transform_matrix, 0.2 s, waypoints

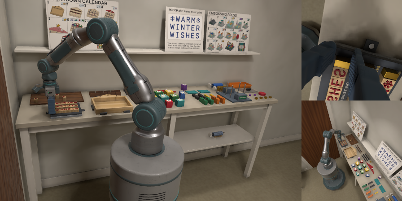R 340 477 35, 2 1 -100, 98 19 2, 27. Base. Camera -867 211 609, 90 -21 -38, -19 -98 9
matrix: -0.189 0.982 0.022 0.340 0.982 0.188 0.007 0.477 0.003 0.023 -1.000 0.035; gripper: 0.027
base: 0.000 0.000 0.000

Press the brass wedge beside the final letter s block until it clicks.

matrix: -0.189 0.982 0.023 0.341 0.982 0.189 0.008 0.477 0.003 0.024 -1.000 0.038; gripper: 0.038
